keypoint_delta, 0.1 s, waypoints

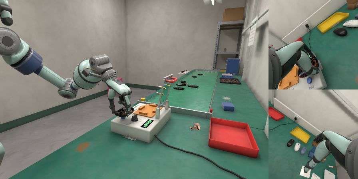R -240 -50 267, 0 100 0, 87 0 -49, 96, tips 15 -12 123, 21 106 124, 4 106 125, -13 107 122. L -55 232 574, 2 100 -1, -88 2 48, 31, tips 15 -14 124, 15 -77 125, 7 -45 63, -10 -42 56. Camera 349, 0 24 97, 100 0 0

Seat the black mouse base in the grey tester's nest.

R500500500 L539501568513499492489499510t501486498i501514498m500500500r500501501
